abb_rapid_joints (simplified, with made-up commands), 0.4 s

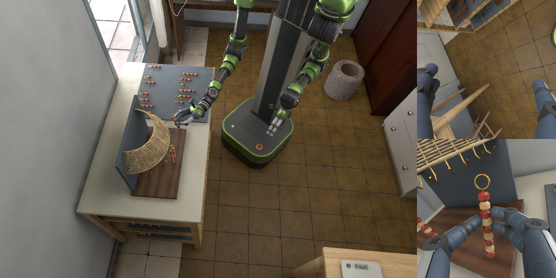R joints -18 1 89 67 2 43, 678 -120 117, 91 -36 -21, -41 -87 -27, 11, tips 0 -14 145, 12 13 147, -12 14 146. L joints 8 -34 134 0 -108 0, 300 252 22, 52 7 -85, -84 -11 -53, 126, tips 0 75 145, 12 -74 147, -12 -74 146. Torso joints 595. Base. Camera 1151 572 1340, -36 -35 -86, -70 71 0
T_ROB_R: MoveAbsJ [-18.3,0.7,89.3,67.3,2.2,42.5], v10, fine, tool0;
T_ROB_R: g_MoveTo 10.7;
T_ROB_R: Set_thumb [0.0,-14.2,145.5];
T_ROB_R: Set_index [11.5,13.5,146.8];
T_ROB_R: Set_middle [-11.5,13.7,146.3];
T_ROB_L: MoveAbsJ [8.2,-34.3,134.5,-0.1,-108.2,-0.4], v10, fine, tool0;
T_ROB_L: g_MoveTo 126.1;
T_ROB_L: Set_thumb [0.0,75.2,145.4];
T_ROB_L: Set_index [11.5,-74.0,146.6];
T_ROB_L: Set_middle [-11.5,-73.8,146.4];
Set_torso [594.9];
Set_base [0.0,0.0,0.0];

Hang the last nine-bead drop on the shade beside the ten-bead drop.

T_ROB_R: MoveAbsJ [-33.1,18.0,66.3,77.3,27.4,22.9], v300, fine, tool0;
T_ROB_R: g_MoveTo 0.0;
T_ROB_R: Set_thumb [0.0,-11.1,144.3];
T_ROB_R: Set_index [11.5,10.7,145.6];
T_ROB_R: Set_middle [-11.5,11.1,145.4];
T_ROB_L: MoveAbsJ [8.2,-34.3,134.5,-0.1,-108.1,-0.5], v10, fine, tool0;
